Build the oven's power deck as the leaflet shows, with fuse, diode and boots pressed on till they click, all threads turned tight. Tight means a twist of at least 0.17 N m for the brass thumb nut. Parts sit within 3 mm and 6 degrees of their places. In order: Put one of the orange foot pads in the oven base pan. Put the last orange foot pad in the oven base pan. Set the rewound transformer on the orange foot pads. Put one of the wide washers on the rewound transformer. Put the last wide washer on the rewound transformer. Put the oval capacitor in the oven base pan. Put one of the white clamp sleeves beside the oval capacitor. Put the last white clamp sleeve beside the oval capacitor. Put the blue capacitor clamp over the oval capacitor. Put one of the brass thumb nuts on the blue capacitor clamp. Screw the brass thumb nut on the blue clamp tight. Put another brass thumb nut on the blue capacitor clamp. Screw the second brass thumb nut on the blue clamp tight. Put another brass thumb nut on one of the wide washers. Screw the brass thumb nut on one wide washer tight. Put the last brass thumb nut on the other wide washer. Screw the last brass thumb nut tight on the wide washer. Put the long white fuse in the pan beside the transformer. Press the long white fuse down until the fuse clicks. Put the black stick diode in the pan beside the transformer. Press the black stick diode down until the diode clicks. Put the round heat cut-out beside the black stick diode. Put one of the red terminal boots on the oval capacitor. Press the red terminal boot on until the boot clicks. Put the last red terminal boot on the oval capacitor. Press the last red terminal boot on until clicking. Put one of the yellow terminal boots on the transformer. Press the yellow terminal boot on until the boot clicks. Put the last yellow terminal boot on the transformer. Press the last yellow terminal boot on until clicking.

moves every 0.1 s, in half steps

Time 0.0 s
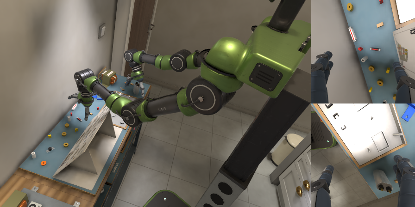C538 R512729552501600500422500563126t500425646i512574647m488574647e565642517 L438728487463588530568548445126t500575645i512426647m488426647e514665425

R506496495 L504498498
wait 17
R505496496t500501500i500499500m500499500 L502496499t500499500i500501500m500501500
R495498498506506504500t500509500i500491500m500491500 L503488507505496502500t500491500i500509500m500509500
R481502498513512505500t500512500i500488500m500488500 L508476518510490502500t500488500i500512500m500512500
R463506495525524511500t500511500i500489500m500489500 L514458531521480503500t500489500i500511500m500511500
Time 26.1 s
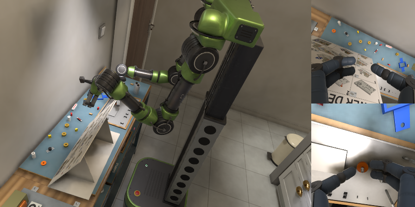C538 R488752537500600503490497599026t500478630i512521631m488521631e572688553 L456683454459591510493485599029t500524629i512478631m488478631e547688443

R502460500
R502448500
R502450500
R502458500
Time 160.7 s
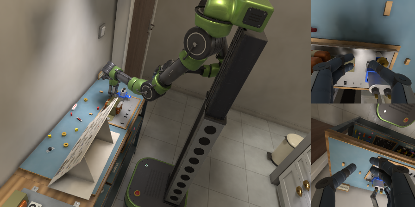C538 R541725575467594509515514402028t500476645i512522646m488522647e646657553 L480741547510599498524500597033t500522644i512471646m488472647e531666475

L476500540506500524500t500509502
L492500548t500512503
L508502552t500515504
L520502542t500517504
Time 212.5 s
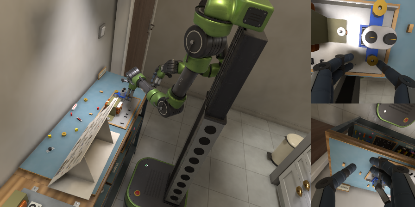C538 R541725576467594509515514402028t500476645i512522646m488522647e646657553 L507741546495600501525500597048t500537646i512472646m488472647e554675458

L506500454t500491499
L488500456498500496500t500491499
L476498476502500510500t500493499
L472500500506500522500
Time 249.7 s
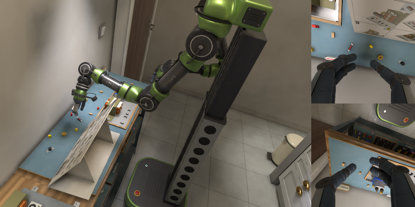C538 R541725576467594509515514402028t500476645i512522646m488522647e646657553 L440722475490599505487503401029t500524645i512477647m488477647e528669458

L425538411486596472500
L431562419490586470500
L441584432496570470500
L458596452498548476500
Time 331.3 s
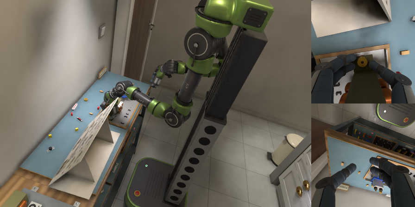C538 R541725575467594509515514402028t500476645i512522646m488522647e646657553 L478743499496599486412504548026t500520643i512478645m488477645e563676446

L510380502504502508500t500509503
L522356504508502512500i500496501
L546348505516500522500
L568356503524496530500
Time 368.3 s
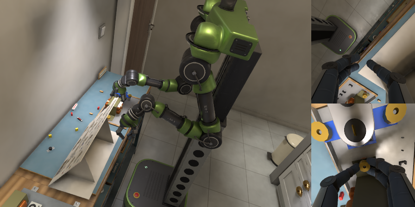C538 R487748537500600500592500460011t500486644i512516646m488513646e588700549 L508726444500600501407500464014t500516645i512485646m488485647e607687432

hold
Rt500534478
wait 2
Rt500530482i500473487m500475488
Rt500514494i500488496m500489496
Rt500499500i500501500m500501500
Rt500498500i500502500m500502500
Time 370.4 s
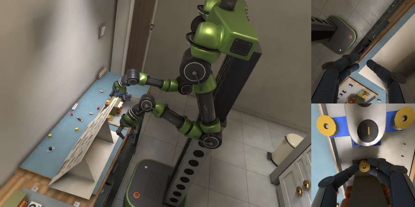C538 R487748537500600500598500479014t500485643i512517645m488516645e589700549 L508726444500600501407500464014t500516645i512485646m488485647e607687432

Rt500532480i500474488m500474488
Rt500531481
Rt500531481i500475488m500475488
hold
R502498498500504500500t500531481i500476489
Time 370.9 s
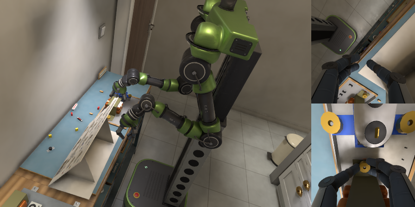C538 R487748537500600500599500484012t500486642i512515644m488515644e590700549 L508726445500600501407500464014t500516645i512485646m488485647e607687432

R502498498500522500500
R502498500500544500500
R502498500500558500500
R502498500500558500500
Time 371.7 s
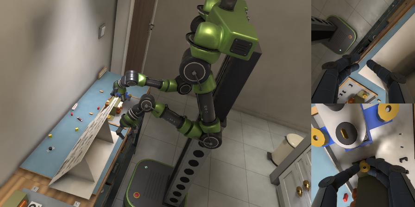C538 R487748537500600500588500453011t500486642i512515645m488514644e587700549 L508726444500600501407500464014t500516645i512485646m488485647e607687432

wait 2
Rt500524487i500481492m500481492
Rt500509497i500493498m500493498
Rt500499500i500501500m500501500
R502498500t500498500i500502500m500502500
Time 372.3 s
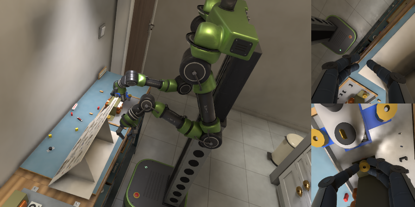C538 R487748537500600500588500452015t500484643i512517645m488516645e587700549 L508726444500600501407500464014t500516645i512485646m488485647e607687432

Rt500498500i500502500m500502500
hold
R502498500500498500500t500497500i500503500m500503500
R504498500500482500500t500488501i500511500m500511500
R506498500500466500500t500487502i500512501m500513501
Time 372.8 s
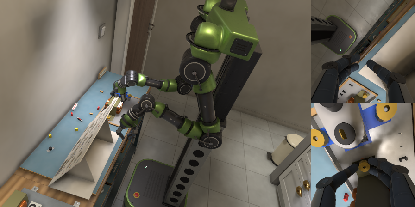C538 R487748537500600500588500453024t500479643i512521645m488520645e587700549 L508726444500600501407500464014t500516645i512485646m488485647e607687432

R512496498500458500500t500490502i500509501m500509501
R520496494500458500500
R526496492500470500500m500501501
R530496494
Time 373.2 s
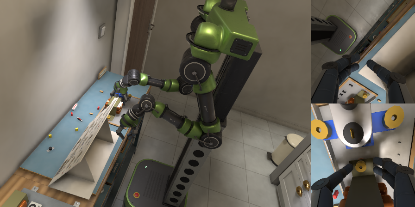C538 R490747537500600500596500473043t500470645i512530646m488529646e591700550 L508726444500600501407500464014t500516645i512485646m488485647e607687432

R530498502508492498500
R530500512514498496500
R534500518518500496500
R542502520516500496500t500505500
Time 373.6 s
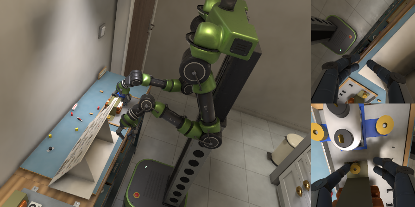C538 R493747538501600505597500476049t500463646i512530646m488530647e594700550 L508726444500600501407500464014t500516645i512485646m488485647e607687432

R548502506t500508500
R548500490504500498500t500509499
R528498474492500502500t500509499
R502498468482500504500
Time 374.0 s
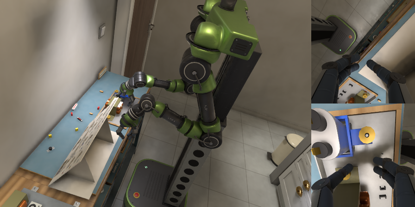C538 R500747538502600508597500476042t500470645i512530646m488530647e599699552 L508725445500600501407500464014t500516645i512485646m488485647e607687432

R482498470474500506500t500499500
R472500472472500506500
R464500472474500506500t500493501
R458502476480500506500t500490502
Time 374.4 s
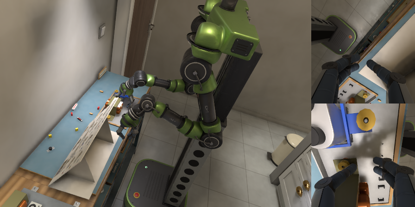C538 R498747533499600495597500476034t500479643i512530646m488530647e598699551 L508725445500600501407500464014t500516645i512485646m488485647e607687432

R450502492t500486503
R452502512496500502500t500484503
R472502528510500498500t500484502
R498500532520500494500
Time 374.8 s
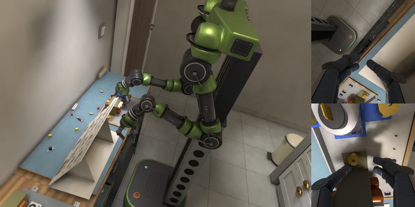C538 R491747533497600491597500476048t500465646i512530646m488530647e594700550 L508726444500600501407500464014t500516645i512485646m488485647e607687432

R520500530526500492500t500502500
R530498528528500492500t500506500
R534498526524500494500
R540500522518500496500t500506499
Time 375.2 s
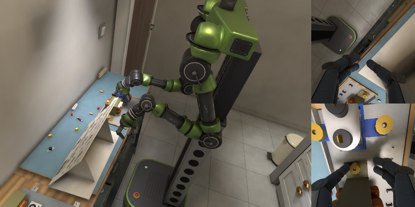C538 R493747538501600505597500476050t500462646i512530646m488530647e594700550 L508725444500600501407500464014t500516645i512485646m488485647e607687432

R548502508t500508499
R548500490t500510498
R528498474492500502500t500509498
R502498468482500504500t500506499
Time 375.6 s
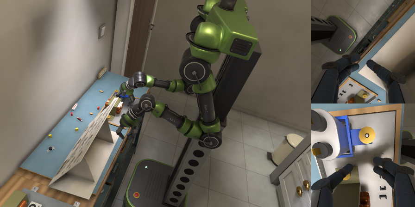C538 R500747538502600509597500476042t500471645i512530646m488530647e599699552 L508725445500600501407500464014t500516645i512485646m488485647e607687432

R482498470474500506500t500499500
R474500472472500506500t500497501
R466500472474500506500t500493502
R458502474480498506500t500490503
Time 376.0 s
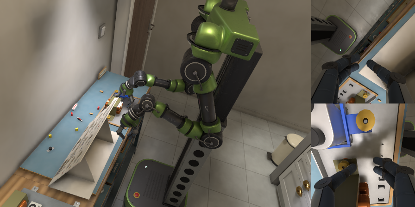C538 R498747533499600496597500475034t500478643i512530646m488530647e598699551 L508725445500600501407500464014t500516645i512485646m488485647e607687432

R450502492t500487503
R448502510t500484503
R460502518t500484502
Rt500489501
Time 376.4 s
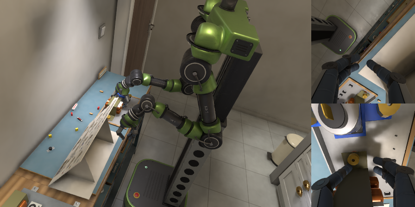C538 R490747532497600490597500476047t500465646i512530646m488530647e593700550 L508726444500600501407500464014t500516645i512485646m488485647e607687432

R492500508t500501500
Rt500506499
hold
hold
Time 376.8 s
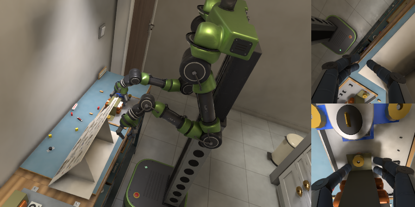C538 R489747534497599490597500476045t500467646i512530646m488530647e592700550 L508725445500600501407500464014t500516645i512485646m488485647e607687432

R496500508506486500500t500504500i500496500m500496500
R490502516512474498500t500505500i500495500m500495500
R488502520516466498500t500505500m500495500
R490502520516466498500t500505500i500495500m500495500
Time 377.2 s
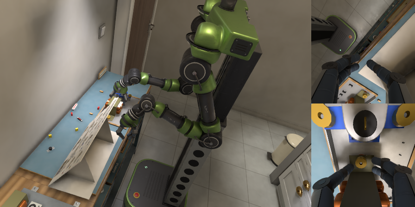C538 R488747535499600494599501486036t500472645i512526646m488526647e591700550 L508725444500600501407500464014t500516645i512485646m488485647e607687432

R496502514512476498500t500505500i500496500m500495500
Rt500505500i500496500m500495500
Rt500505500i500496500m500495500
Rt500505500i500496500m500495500
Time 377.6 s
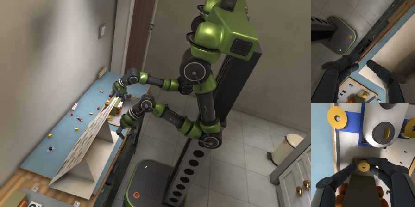C538 R487748537500600500600500496026t500478645i512521646m488520647e590700549 L508725444500600501407500464014t500516645i512485646m488485647e607687432

R500500500t500505500i500496500m500495500
Rt500505500i500496500m500495500
Rt500505500i500496500m500495500
Rt500502500i500495500m500500499
Rt500507497i500495498m500494497
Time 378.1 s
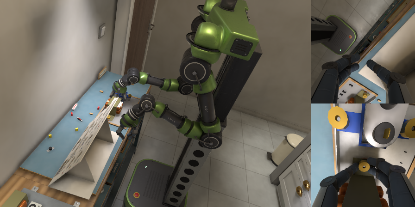C538 R487748537500600500600500496017t500483646i512517647m488517647e590700549 L508725444500600501407500464014t500516645i512485646m488485647e607687432

Rt500522489i500483493m500482492
Rt500534479i500473486m500471486
Rt500536476i500470485m500470485
Ri500471485
R502498500500504500500t500534478
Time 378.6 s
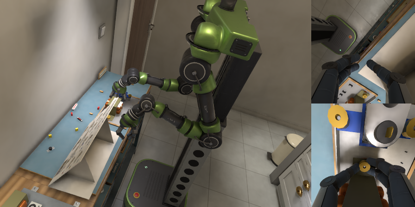C538 R487748537500600500600500496011t500486644i512516646m488513645e590700549 L508726444500600501407500464014t500516645i512485646m488485647e607687432

R502498502500528500500i500470485
R502498502500554502500
R502498502500568502500
R502498502500568502500
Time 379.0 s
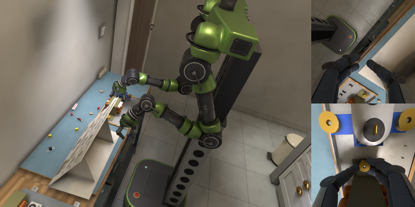C538 R487748537500600500597500477011t500486644i512515646m488513645e589700549 L508726444500600501407500464014t500516645i512485646m488485647e607687432

R502498502500550502500
hold
hold
hold
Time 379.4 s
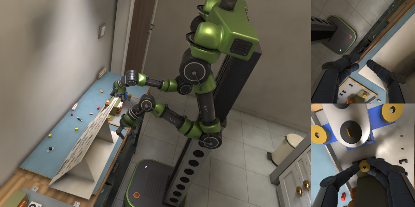C538 R487748537500600499590500457011t500486644i512515646m488514646e587700549 L508726444500600501407500464014t500516645i512485646m488485647e607687432

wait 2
Rt500527485i500477489m500477489
Rt500510496i500492497m500492497
Rt500499500i500501500m500501500
R502498500t500498500i500502500m500502500
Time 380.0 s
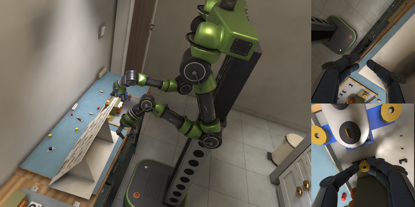C538 R487748537500600500590500457014t500484644i512516646m488515646e587700549 L508725444500600501407500464014t500516645i512485646m488485647e607687432

Rt500497500i500503500m500503500
Rt500497500i500504500m500503500
Rt500494500i500505500m500506500
Rt500495501i500505500
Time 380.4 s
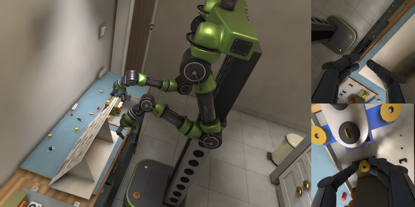C538 R487748537499600500590500456022t500480644i512520646m488519646e587700549 L508726444500600501407500464014t500516645i512485646m488485647e607687432

Ri500503500
hold
R502498500500498500500
R502498500500480500500i500499500
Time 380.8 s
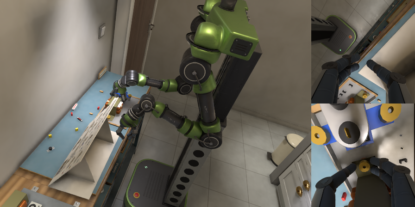C538 R487748537499600500590500457029t500477645i512523646m488523646e587700549 L508726444500600501407500464014t500516645i512485646m488485647e607687432

R502498500500462500500
R502500500502452500500
R502500500500452500500t500504500i500497500m500497500
R500500500500466500500i500496500m500496500
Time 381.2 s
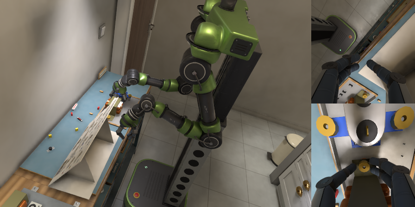C538 R487748537500600500598500479026t500478645i512521646m488522646e589700549 L508725444500600501407500464014t500516645i512485646m488485647e607687432

Rt500499500
Rt500498500i500496500m500496500
Rt500497500i500496500m500496500
Rm500496500
Ri500501500m500496500
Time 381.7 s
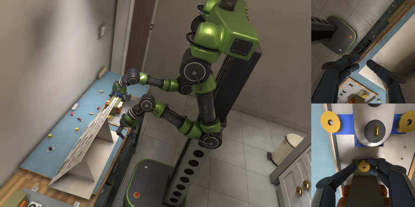C538 R487748537500600500599500484023t500477645i512518646m488517647e589700549 L508725444500600501407500464014t500516645i512485646m488485647e607687432

Rt500503499i500498499m500498499
Rt500519493i500486495m500487495
Rt500532484i500475489m500476489
R500498500t500534479i500471485m500471485
Rt500530481
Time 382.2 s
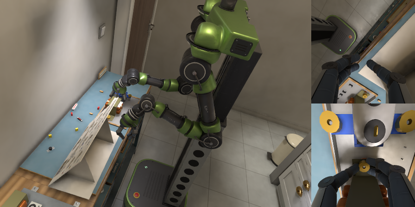C538 R487748537500600500599500484012t500485642i512515645m488514645e589700549 L508726444500600501407500464014t500516645i512485646m488485647e607687432

Rt500531481i500470484m500472485
Rt500530482
R502496500500504502500
R502496502500522502500
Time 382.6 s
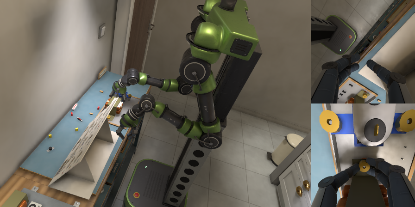C538 R487748537500600500599500484011t500485642i512515645m488513645e589700549 L508726444500600501407500464014t500516645i512485646m488485647e607687432

R502496502500544502500
R502496502500556502500
R502496502502556502500
R502496502502542502500
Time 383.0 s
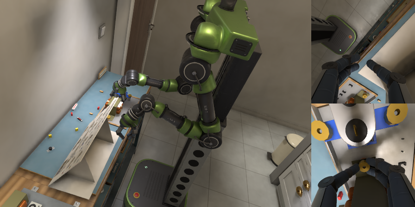C538 R487748537500600500592500461011t500485642i512515645m488513645e588700549 L508726444500600501407500464014t500516645i512485646m488485647e607687432

hold
hold
hold
hold
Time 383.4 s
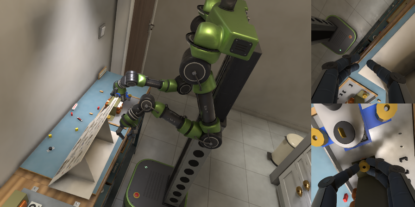C538 R487748537500600500588500452011t500485642i512515645m488513645e587700549 L508726444500600501407500464014t500516645i512485646m488485647e607687432

hold
Rt500516493i500484494m500485494
Rt500499500i500499500m500499500
Rt500499500i500501500m500501500
Rt500498500i500503500m500502500
Rt500498499m500502499
hold
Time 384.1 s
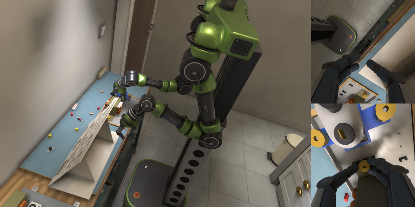C538 R487748537499600501587501451019t500481642i512518646m488517646e587700549 L508726444500600501407500464014t500516645i512485646m488485647e607687432

Ri500501499
R502500500t500501500
R502500500498488500500t500503500
R502500500498464500500m500499500
R500500500500448500500i500499500
